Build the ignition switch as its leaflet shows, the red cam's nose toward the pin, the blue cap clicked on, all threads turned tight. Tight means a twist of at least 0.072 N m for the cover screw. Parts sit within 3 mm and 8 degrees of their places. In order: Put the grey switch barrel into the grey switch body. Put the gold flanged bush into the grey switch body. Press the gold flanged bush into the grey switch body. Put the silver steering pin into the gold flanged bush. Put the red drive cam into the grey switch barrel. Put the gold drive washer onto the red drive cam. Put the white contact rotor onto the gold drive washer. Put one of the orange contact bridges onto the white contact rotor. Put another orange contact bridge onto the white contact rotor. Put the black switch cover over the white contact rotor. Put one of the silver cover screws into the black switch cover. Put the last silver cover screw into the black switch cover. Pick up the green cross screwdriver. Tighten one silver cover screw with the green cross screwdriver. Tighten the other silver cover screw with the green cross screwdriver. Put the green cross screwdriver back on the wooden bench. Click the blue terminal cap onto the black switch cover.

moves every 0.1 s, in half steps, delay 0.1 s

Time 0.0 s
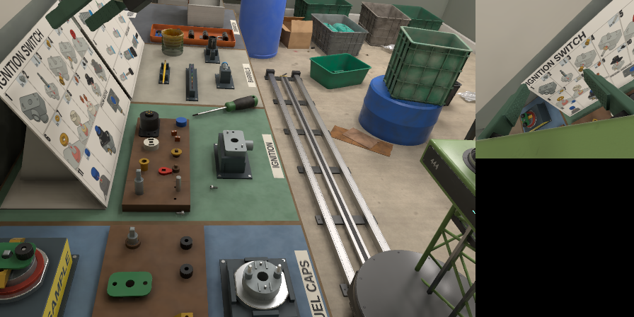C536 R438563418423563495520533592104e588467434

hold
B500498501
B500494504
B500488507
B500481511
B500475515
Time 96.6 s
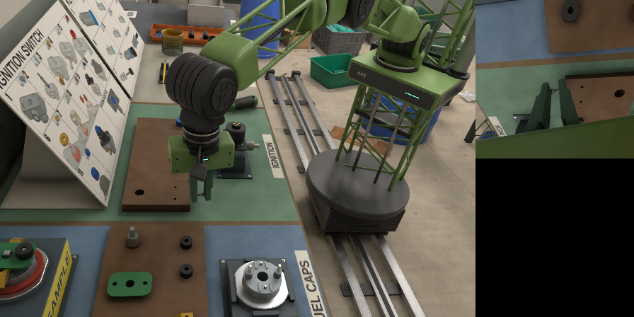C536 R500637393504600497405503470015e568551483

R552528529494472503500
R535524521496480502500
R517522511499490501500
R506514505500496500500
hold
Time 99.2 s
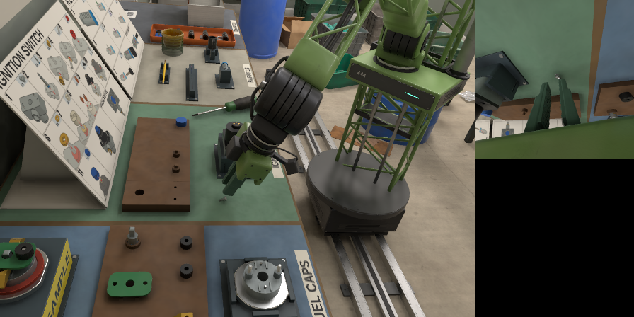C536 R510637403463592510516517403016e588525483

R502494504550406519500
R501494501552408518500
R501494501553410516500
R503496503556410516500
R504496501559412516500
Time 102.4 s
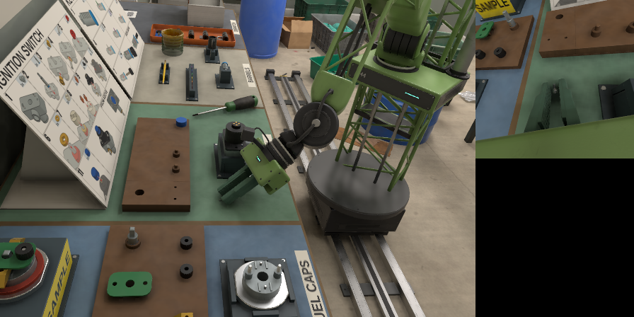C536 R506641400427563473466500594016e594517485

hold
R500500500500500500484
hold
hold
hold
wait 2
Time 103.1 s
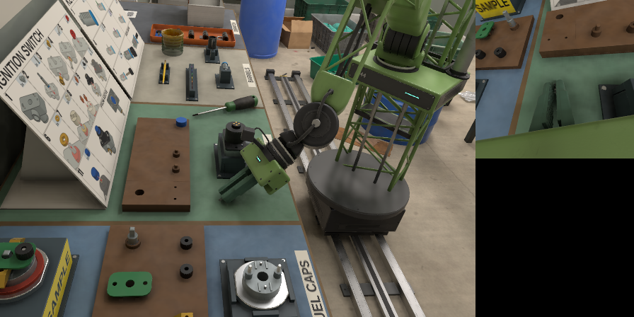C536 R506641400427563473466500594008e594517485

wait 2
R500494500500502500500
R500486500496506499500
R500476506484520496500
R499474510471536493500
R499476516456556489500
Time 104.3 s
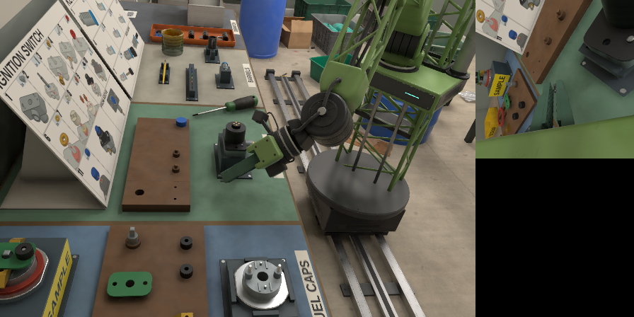C536 R506633407422563495542558569008e598515484

R502486524435586497500
R504488523435588500500
R505488524438588502500
R504488525439588504500
R505490524439588506500
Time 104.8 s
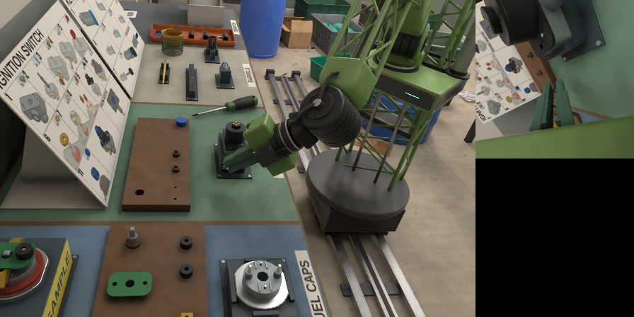C536 R507629413428567517563574477008e599516482

R506490522442590509500
R509490522445592509500
R509492522447594510500
R509490522451594512500
R511492521454596512500
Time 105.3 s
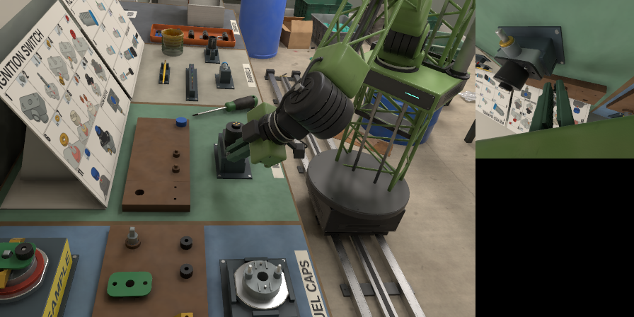C536 R509626419443575534512548413008e596519482

R511494521457598511500
R511494521462600511500
R512494519468602511500
R512494517474600511500
R512496517478592509500
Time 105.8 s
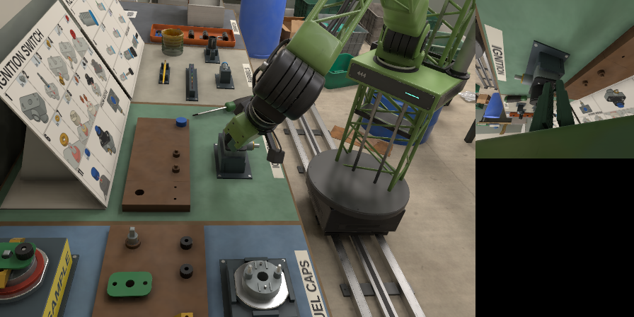C536 R513624425475586544422509438008e589523484

R512500514483580506500
R506504511490556505500
R503510506496534502500
R501510501497516500500
R500510500
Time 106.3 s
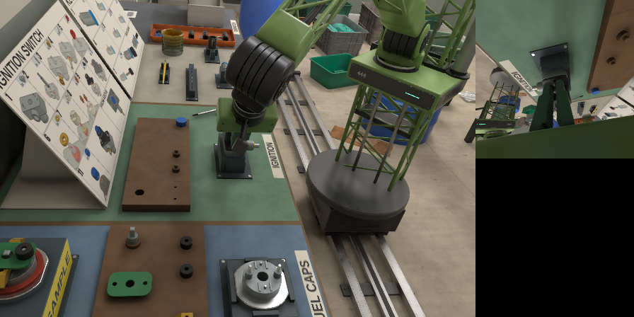C536 R515625427494590543401500487008e582525487

hold
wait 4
R499500501
R499500501501500501500
R499502501
R501504501503500500500
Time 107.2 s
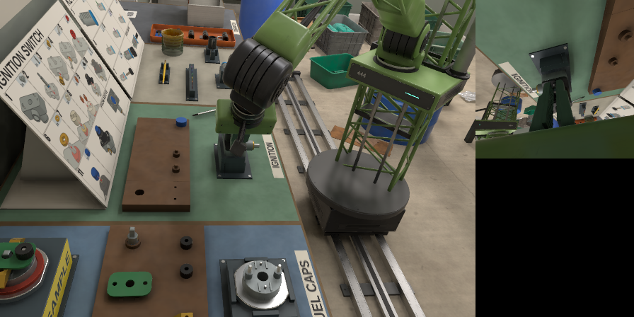C536 R515626428495590543401500489008e582526487

R500506503503500500500
R500508500
R500508500
R500506500
hold
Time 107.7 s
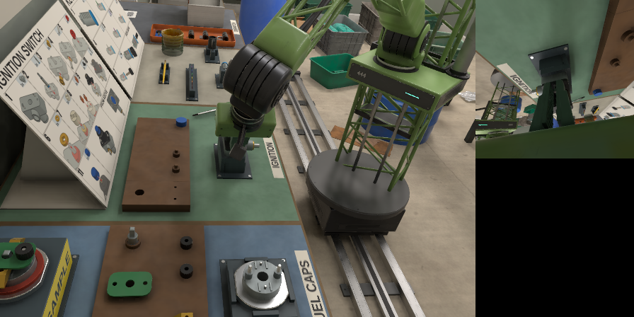C536 R515628428495589544401500489008e581527486

hold
R500500500500500500510
R500500500500500500507
hold
hold
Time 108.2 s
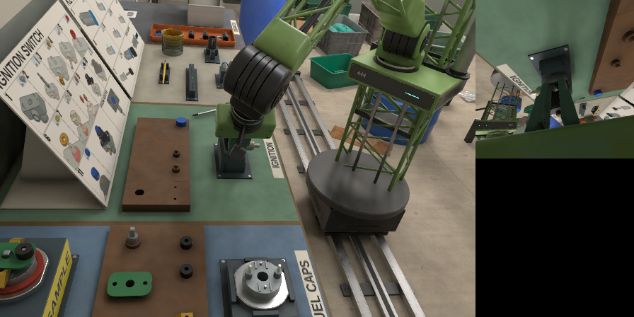C536 R515628428495589544401500489015e581527486

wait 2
R501490496
R501476490
R501454487
R501440490
R501442493
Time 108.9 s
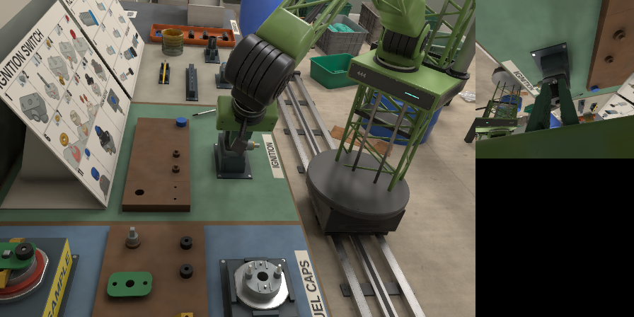C536 R515621426495589544401500489015e582527486

R501458496
R500478497
hold
hold
hold
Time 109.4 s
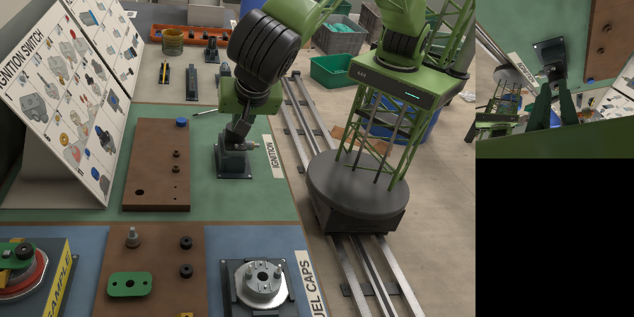C536 R515613425495589544401500489015e583524487

hold
B494493504
B484481509
B475470514
B472467516
B475472514
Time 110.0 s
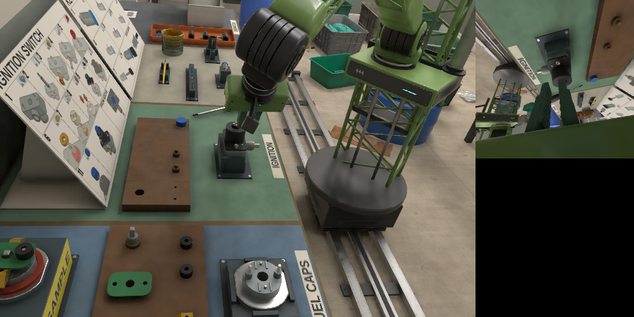C536 R519613430494589544401500486015e586524494

B484483509
hold
hold
hold
hold
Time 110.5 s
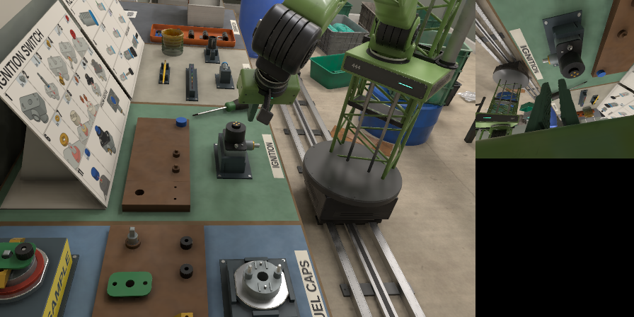C536 R524613436492589544401500483015e588524502

hold
hold
R499500510508488500500
R498500526520474499500
R499500543535456500500
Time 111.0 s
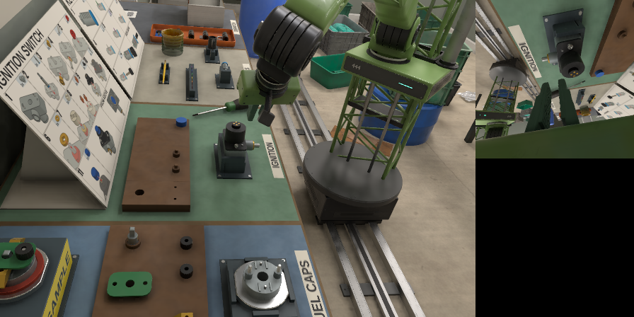C536 R524613438490587547403501477015e589524502

R495500558551438498500
R494498565563428493500
R493498570573424489531
R494496568579424486500
R494496565584428483500
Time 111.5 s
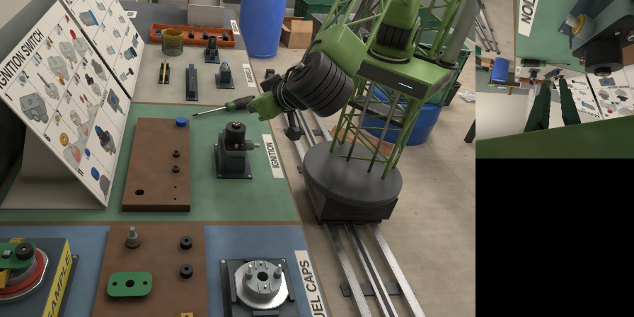C536 R522613455457556571433533433022e597521499

R495498561588434481500
R495500555591440478500
R498500552594444478500
R498500550595446480500
R499504548597450478500
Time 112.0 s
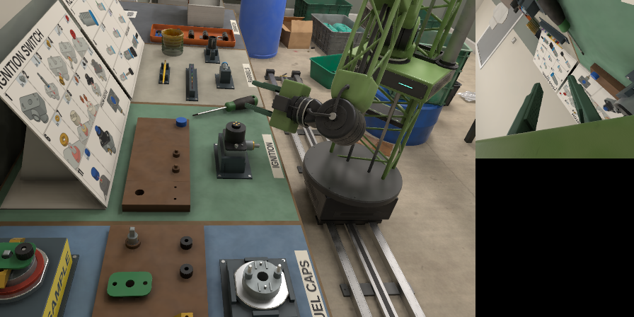C536 R521613470422510561482591462046e603518497

R499508548597454478500
R502512548597456481500
R503516547598458482500
R505520548600458486500
R505522551599456488500
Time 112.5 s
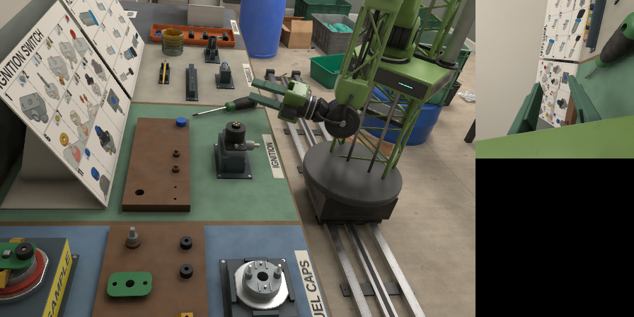C536 R521616483403487518498587549046e601514502

R506526552596456491500
R509528555593456497500
R509534552586458498500
R509534549575462502500
R504532537554470501500
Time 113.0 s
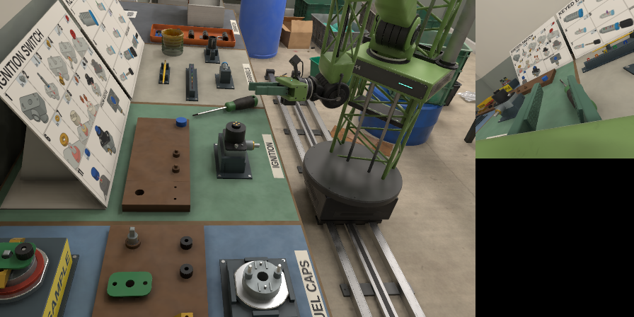C536 R524623497405498470470521593046e586510515

R498530523533480500500
R497520509516490501500
R496514502
hold
hold
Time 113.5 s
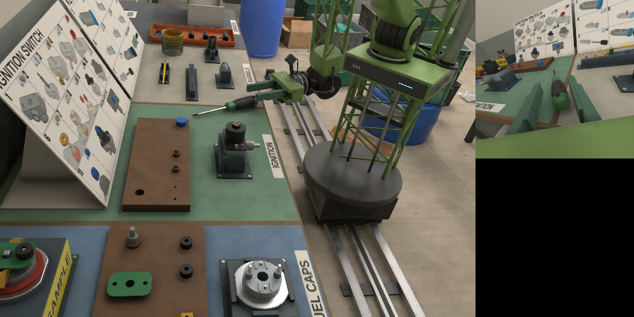C536 R524629502409505458458500591046e576511522

R500502500
hold
hold
hold
R499508499
R496518499
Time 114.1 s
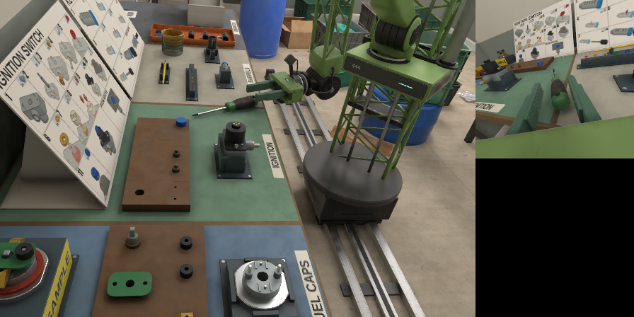C536 R524630502409505459458500591046e576511522

R493528499
R493530499500498500500
R494526497
R496518499
R499508499
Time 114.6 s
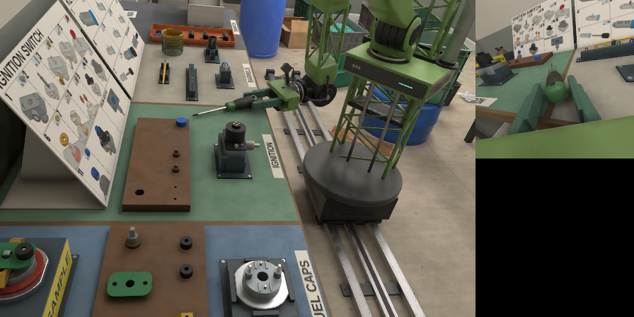C536 R522637501410505458458500591046e572518519

hold
R500500500500500500460
R500500500500500500460
R500500500500500500460
R500500500500500500464
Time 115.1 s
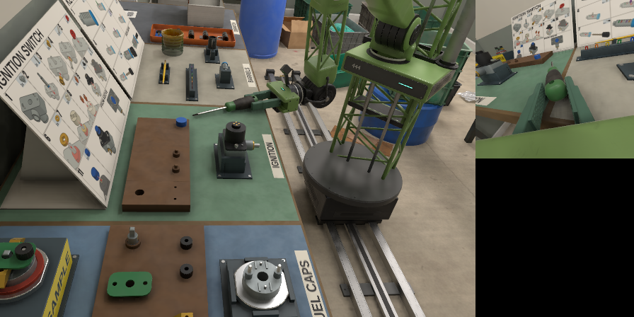C536 R522637501410505458458500591036e571519519

hold
hold
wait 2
R500492500
R500480497501502501500
R497462492509508508500
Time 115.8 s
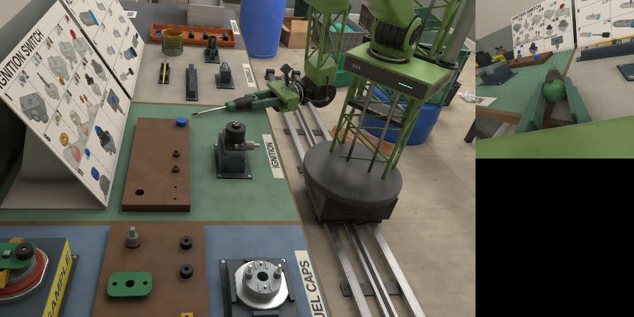C536 R522636501409505458458500591032e572518519

R494446483516516515500
R490432469528528523500
R487422458536538528500
R487420452541548527500
R485418451540556521500
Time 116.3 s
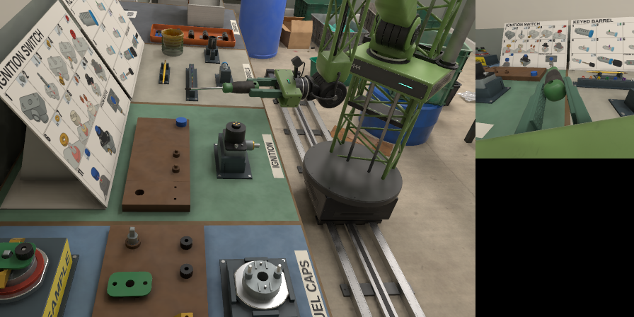C536 R519619493402495481483472594032e586508516

R487420450536560511500
R488422448530564500500
R491426448521564487500
R494434445513560474500
R495440446506554462500
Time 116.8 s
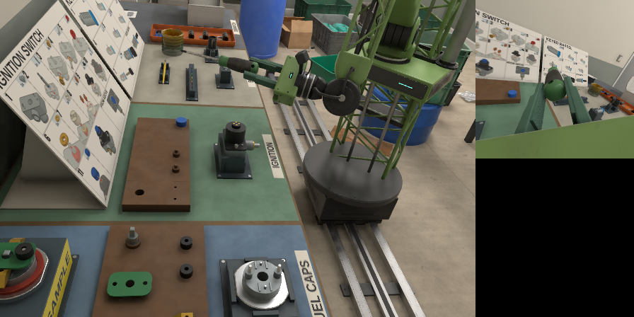C536 R516599480407494535533446577032e603503510

R495448444498546452500
R496452439491534442500
R498456435485524434500
R499456434480514430500
R497460429475502427500
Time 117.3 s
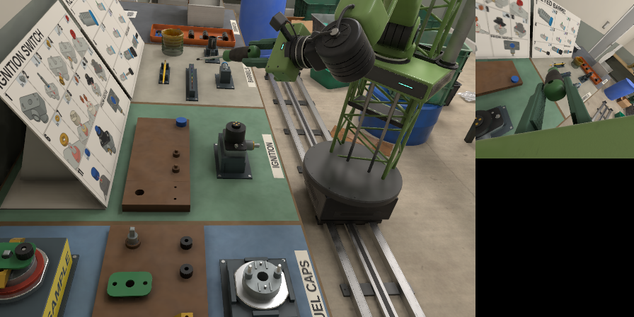C536 R516585463434541563525433569032e605501510

R497464427469490428500
R497464424465482429500
R497466421462472432500
R497466418458462436500
R499472422456458445500
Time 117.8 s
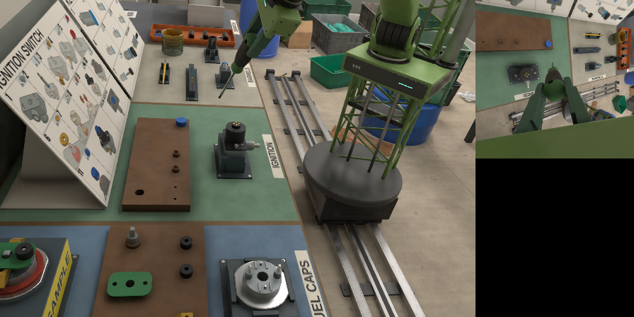C536 R515575442471589535472457586032e597501515

R497488429457460452500
R499510445466466463500
R497534465477478478500
R501544482488490489500
R500542497496496496500
